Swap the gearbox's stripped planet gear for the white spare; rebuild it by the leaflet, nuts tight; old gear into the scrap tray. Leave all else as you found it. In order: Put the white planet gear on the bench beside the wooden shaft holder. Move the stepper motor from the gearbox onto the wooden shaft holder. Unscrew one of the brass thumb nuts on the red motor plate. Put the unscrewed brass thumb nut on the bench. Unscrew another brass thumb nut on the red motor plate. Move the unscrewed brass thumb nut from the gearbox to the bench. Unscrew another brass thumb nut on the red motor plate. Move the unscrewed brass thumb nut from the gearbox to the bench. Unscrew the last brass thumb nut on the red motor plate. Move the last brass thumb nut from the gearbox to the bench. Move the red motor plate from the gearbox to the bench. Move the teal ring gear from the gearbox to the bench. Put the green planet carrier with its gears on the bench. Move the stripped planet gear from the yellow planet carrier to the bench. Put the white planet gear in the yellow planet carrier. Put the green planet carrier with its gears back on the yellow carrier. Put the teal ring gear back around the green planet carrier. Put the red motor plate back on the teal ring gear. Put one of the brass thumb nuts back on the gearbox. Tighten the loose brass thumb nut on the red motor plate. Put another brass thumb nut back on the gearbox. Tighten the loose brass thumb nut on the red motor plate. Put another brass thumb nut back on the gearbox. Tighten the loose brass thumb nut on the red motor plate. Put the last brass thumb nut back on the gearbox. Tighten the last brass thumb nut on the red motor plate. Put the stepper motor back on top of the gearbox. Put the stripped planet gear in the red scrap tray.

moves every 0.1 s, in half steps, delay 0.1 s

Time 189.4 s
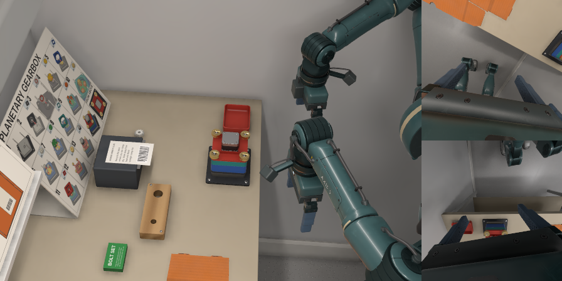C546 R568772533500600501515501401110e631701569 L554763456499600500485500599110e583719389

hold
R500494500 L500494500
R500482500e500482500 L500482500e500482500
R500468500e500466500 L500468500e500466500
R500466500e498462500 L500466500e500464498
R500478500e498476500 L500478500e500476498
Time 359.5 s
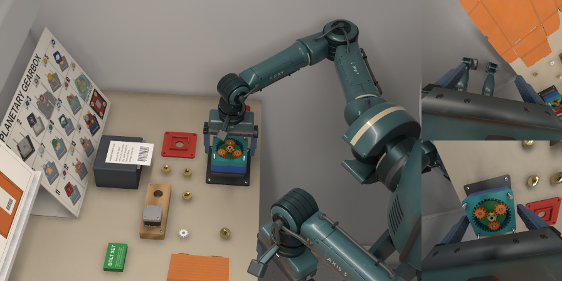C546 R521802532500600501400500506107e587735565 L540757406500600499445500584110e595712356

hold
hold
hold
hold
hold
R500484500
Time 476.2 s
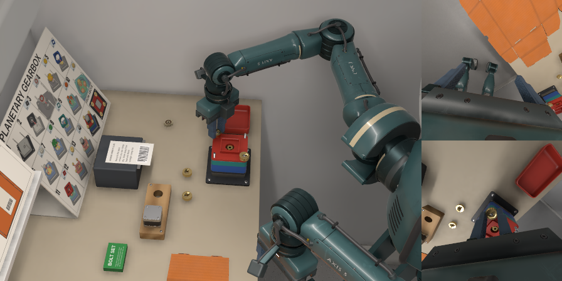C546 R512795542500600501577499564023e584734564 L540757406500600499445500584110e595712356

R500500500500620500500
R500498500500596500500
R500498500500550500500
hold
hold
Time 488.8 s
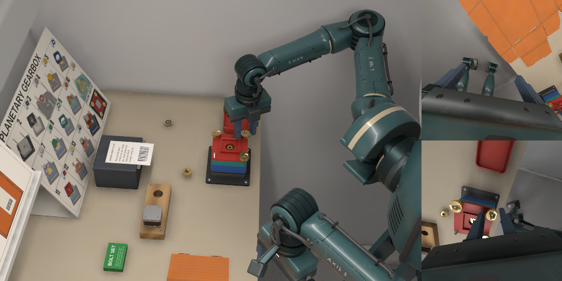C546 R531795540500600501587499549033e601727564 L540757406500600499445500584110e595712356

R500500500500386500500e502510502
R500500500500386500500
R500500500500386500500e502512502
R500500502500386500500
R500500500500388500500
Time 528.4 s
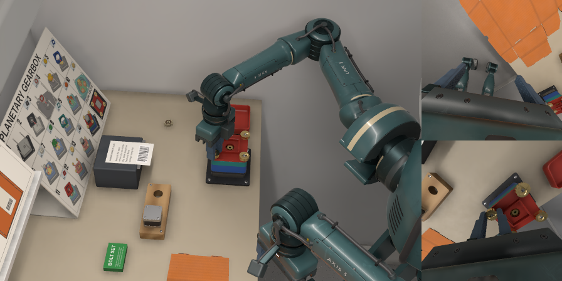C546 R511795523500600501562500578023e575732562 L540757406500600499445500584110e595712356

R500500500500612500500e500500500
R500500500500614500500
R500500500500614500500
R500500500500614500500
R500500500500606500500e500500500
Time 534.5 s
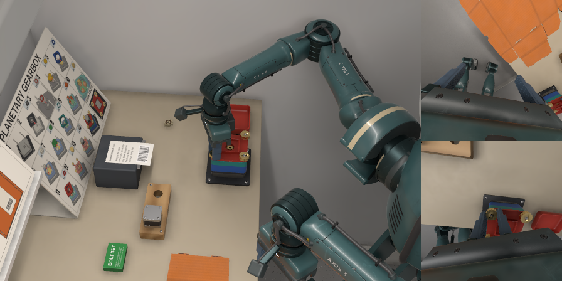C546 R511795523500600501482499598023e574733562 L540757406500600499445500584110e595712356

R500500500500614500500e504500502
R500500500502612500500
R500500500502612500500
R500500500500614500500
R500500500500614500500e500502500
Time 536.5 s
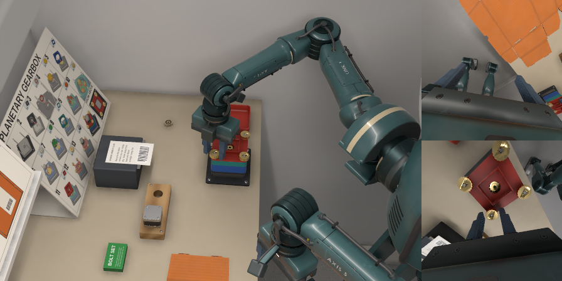C546 R511795523500600501592500460033e574731562 L540757406500600499445500584110e595712356

R500498500500386500500
R500500500500384500500
R500502500500384500500e498508500
R500500500500386500500
R500500500500384500500
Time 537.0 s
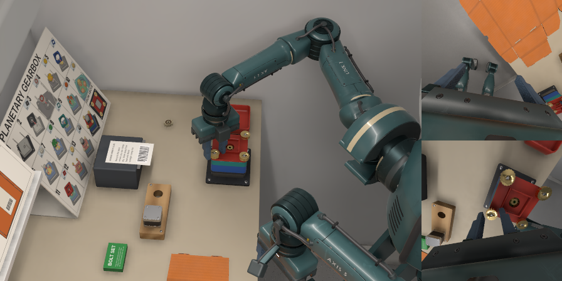C546 R511795523500600501580499560033e574732562 L540757406500600499445500584110e595712356

R502500500500384500500
R502500500500384500500
R500500500500386500500e502506502
R500500500500386500500
R500500500500386500500
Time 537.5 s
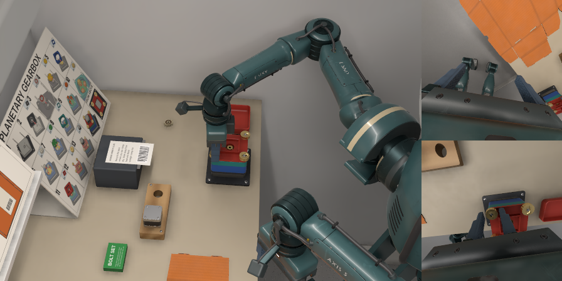C546 R511795523500600501486499599033e574733562 L540757406500600499445500584110e595712356

R500498500500384500500
R500498500500384500500e500504500
R500500500500384500500
R498502500500384500500
R498500500500384500500e498506500
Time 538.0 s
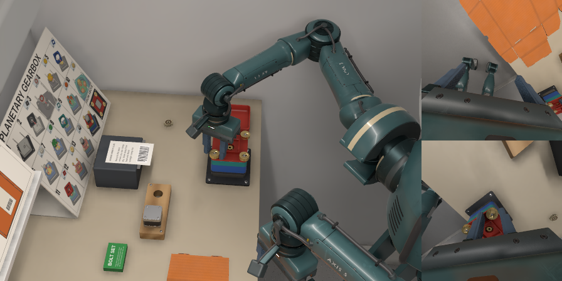C546 R511795523500600501407499536033e575733562 L540757406500600499445500584110e595712356

R500500500500386498500
R500500500500384500500
R500500500500384500500
R500500500500392500480e502506502
R500500500500434500500
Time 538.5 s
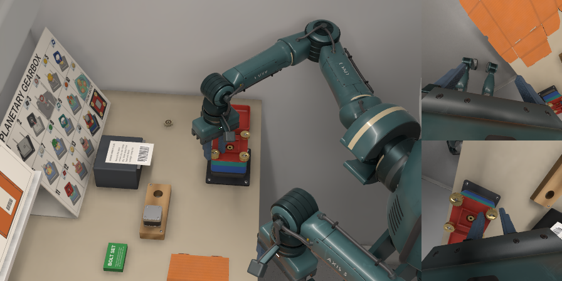C546 R511795523500600501425500434033e575733562 L540757406500600499445500584110e595712356

R500500500500476500500
hold
R500500500500508500500
R500500500500548500500
R500500500500590500500
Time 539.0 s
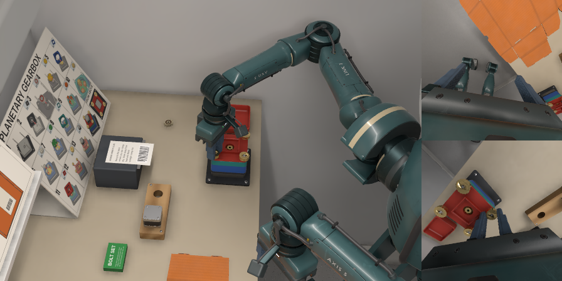C546 R511795523500600501445500416023e575734563 L540757406500600499445500584110e595712356

R500500500500612500500
R500500500500614500500e500500500
R500500500500614500500
R500500500500616500500
R500500500500616500500e500500500
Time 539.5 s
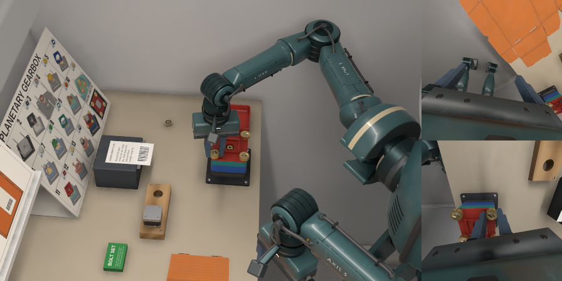C546 R511795523500600501400500497023e574733562 L540757406500600499445500584110e595712356

R500500500500616500500
R500500500500616500500
R500500500500614500500e500498500
R500500500500614500500
R500500500500616500500e502504502
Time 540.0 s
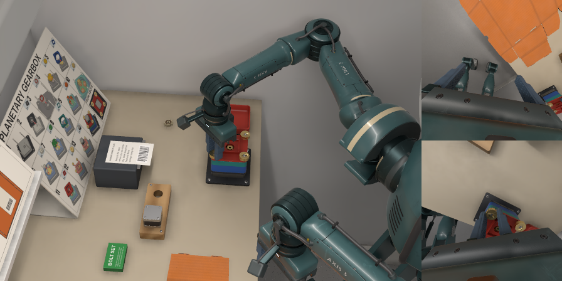C546 R511795523500600501449499586023e574733562 L540757406500600499445500584110e595712356

R500500500500616500500
R500500500500616500500
R500500500500616500500
R500500500500616500500e500500500
R500500500500614500500
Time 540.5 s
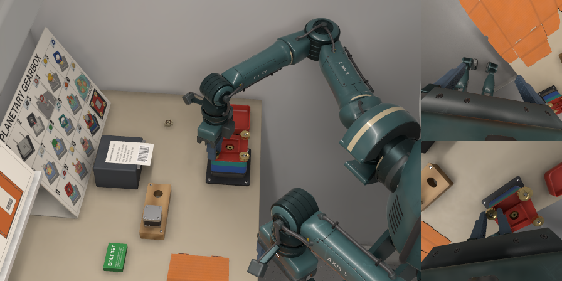C546 R511795523500600501552499586023e574732562 L540757406500600499445500584110e595712356

R500500500500614500500
R500500500500616500500e500500500
R500500500502616500500
R500500500502616500500
R500500500500606500500
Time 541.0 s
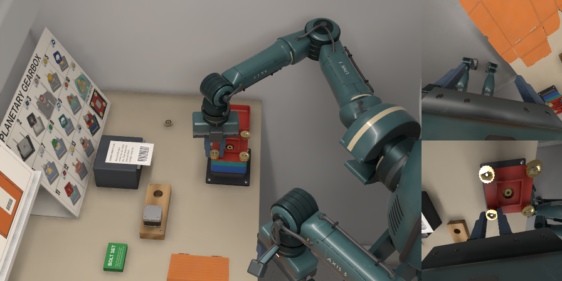C546 R511795523500600501600500496023e574732562 L540757406500600499445500584110e595712356

R500500500500566500500e500502500
R500500500500526500500
hold
hold
R500500500500498500510
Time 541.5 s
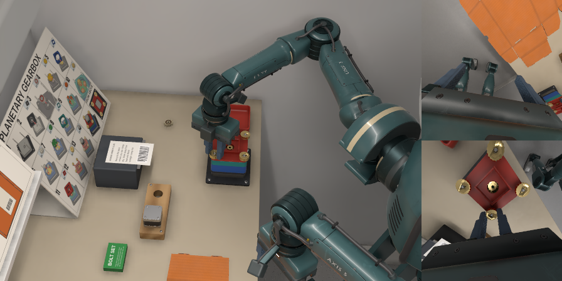C546 R511795523500600501585500447023e574732562 L540757406500600499445500584110e595712356

hold
hold
hold
R500500500500492500500
R500500500500454500500
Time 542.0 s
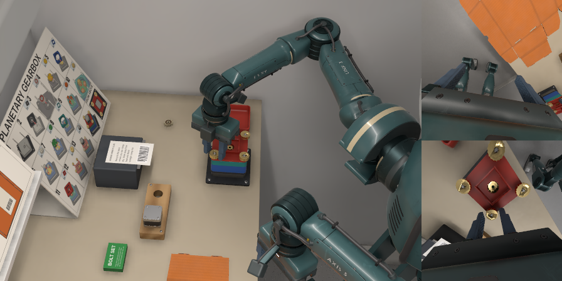C546 R511795523500600501585500447033e574732562 L540757406500600499445500584110e595712356

R500498500500412500500
R500498500500390500500e502506502
R500500500500386500500
R500502500500386500500
R502500500500386500500
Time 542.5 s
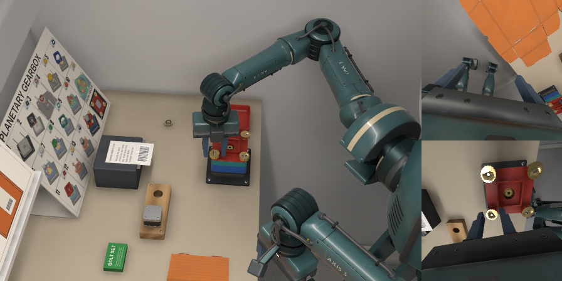C546 R511795523500600501598500520033e574732562 L540757406500600499445500584110e595712356

R502500500500386500500e504502502
R500500500500388500500
R498500500500388500500
R500500500500386500500e502506502
R500500500500386500500
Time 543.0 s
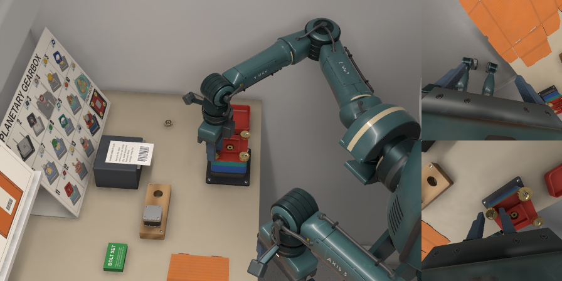C546 R511795523500600501531499595033e574732562 L540757406500600499445500584110e595712356

R500500500500386500500
R500500500500386500500
R500500500500386500500e500504500
R500500500500388500500
R500500500500386500500
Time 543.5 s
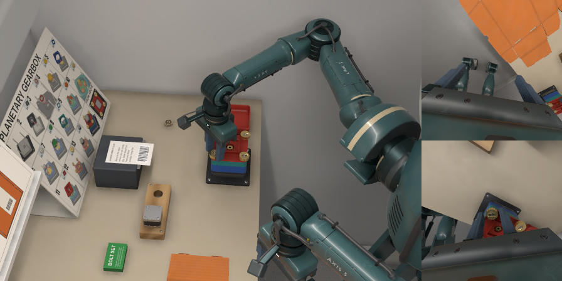C546 R511795523500600501432499573033e575733562 L540757406500600499445500584110e595712356

R500498500500386500500e496504498
R500500500500386500500
R498500500500386500500
R500500500500386500500e496504498
R500500500500386500500
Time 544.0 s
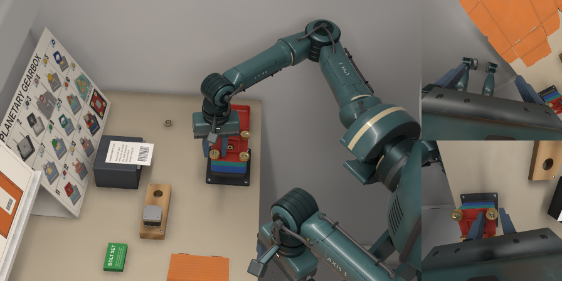C546 R511795523500600501403500477033e575733562 L540757406500600499445500584110e595712356

R500500500500388500500
R500500500502388500500e498506500
R500500500502386500500
R500500500500386500500
R500500500500394498480
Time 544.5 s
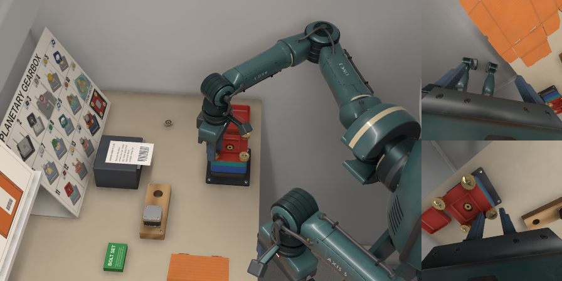C546 R511795523499600501472501404033e574734563 L540757406500600499445500584110e595712356

R500500500500434498500
R500500500500476500500
hold
R500500500500508500500
R500500500500550500500e502506502
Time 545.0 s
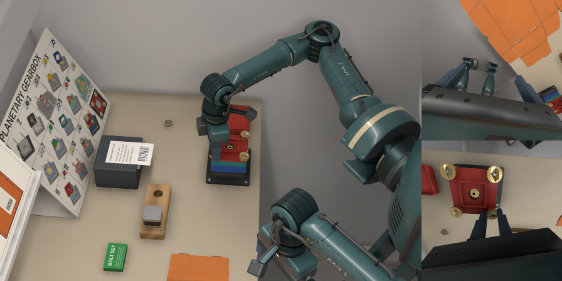C546 R511795523500600501523501403023e574734562 L540757406500600499445500584110e595712356

R500500500500594500500
R500500500500614500500
R500500500500618500500
R500500500500618500500e500502500
R500500500500618500500
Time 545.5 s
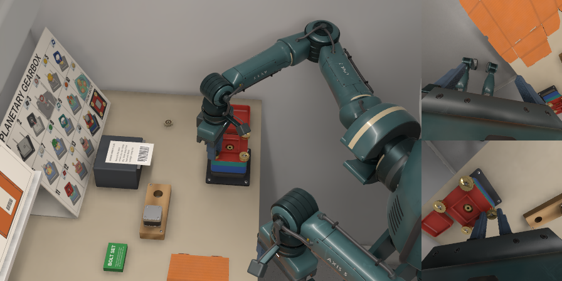C546 R511795523500600501446501416023e574734562 L540757406500600499445500584110e595712356

R500500500500620500500
R500500500500620500500e500500500
R500500500500620500500
R500500500500618500500
R500500500500618500500
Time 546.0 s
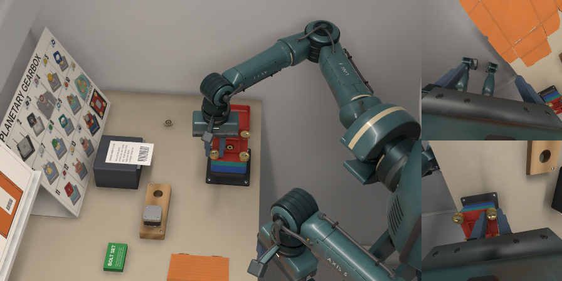C546 R511795523500600501401500510023e574734562 L540757406500600499445500584110e595712356

R500500500500618500500e500502500
R500500500502620500500
R500500500502620500500
R500500500500620500500e500498500
R500500500500620500500
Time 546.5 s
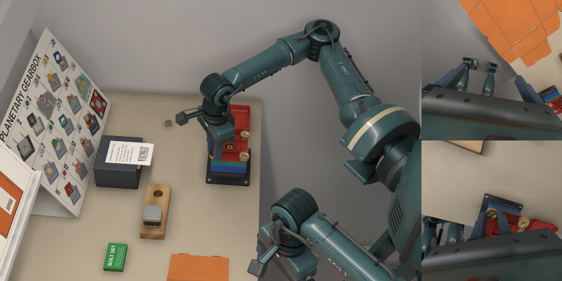C546 R511795523500600501464499593023e574733562 L540757406500600499445500584110e595712356

R500500500500618500500
R500500500500618500500e500500500
R500500500500618500500
R500500500502620500500
R500500500502620500500e500498500
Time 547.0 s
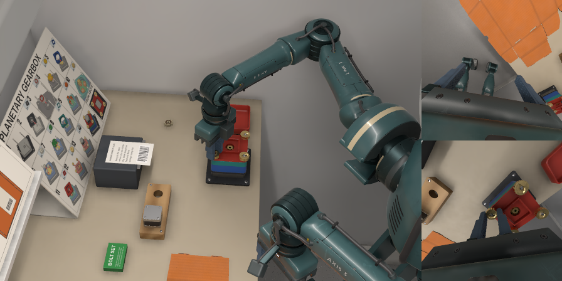C546 R511795523500600500567500574023e574732562 L540757406500600499445500584110e595712356

R500500500500612500500
R500500500500570500500
R500500500500528500500
hold
hold
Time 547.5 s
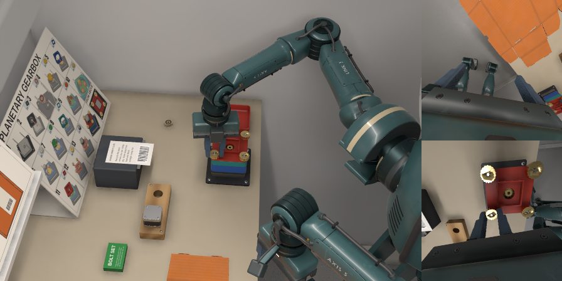C546 R511795523500600501600500509023e574732562 L540757406500600499445500584110e595712356

R500500500500504500511
hold
R500500500500502500500
hold
R500498498500498500500
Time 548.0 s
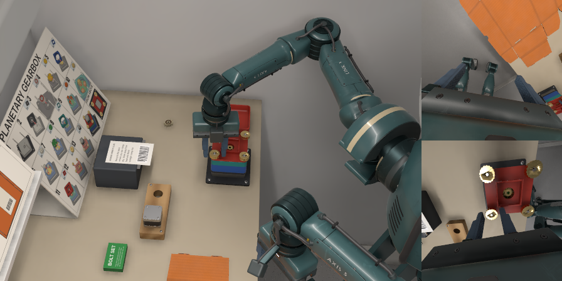C546 R511795523500600501600500507034e574732562 L540757406500600499445500584110e595712356

R498486496500486500500
R494476490500468500530
R483482479500440500500
R470492467500414500500
R460500456500400500500e445526483
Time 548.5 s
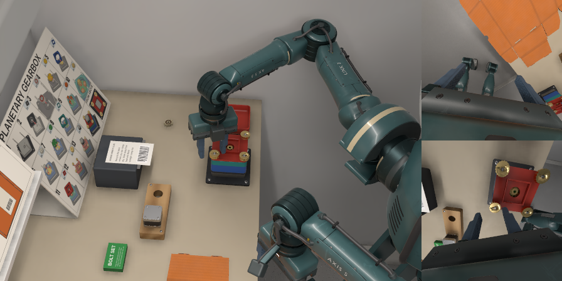C546 R509791519500600501592500540050e572732562 L540757406500600499445500584110e595712356

R455502448500394500500e435532475
R453504446500394500500
R453506446500394500500
R453508446500394500500
R453510446500394500500
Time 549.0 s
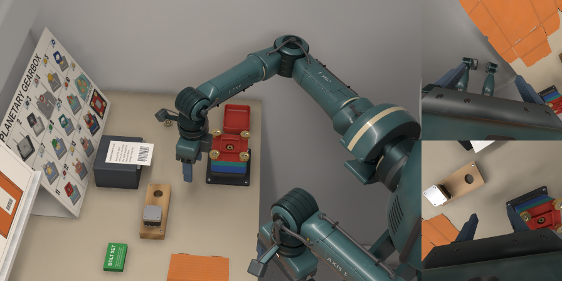C546 R496792506500600501518499598064e555739555 L540757406500600499445500584110e595712356

R453510446500396500500
R453508446500396502500
R453508446498396502500
R453508446498394500500
R453508446500396500500e453512446
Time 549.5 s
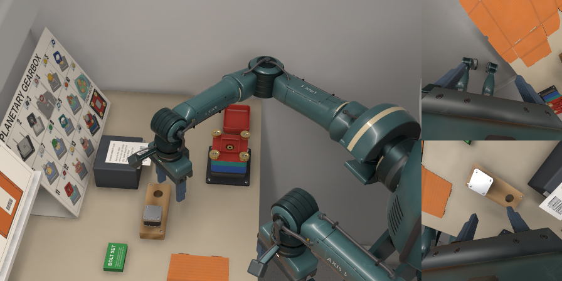C546 R483794491500600501429499570064e540746543 L540757406500600499445500584110e595712356

R455508448500402500500
R466504462500424502500
R479504475500448502500
R489502488500474500500
R496502496500492500500
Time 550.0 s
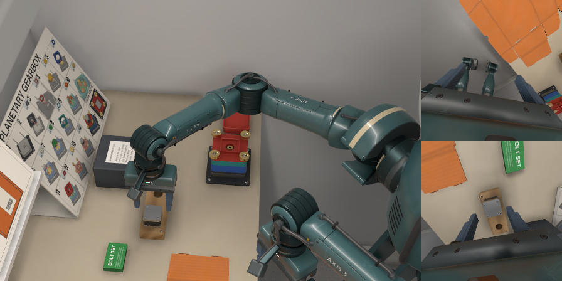C546 R474796481500600501400500507064e530749530 L540757406500600499445500584110e595712356

hold
hold
R500512500
R500524500
R500534500
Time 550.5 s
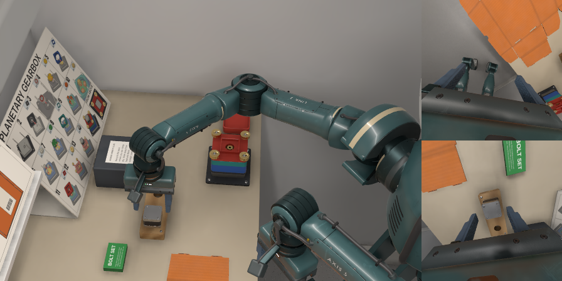C546 R474798481500600501400500506064e530749530 L540757406500600499445500584110e595712356

R500536500
R500534500
R498526500
R500516500
hold
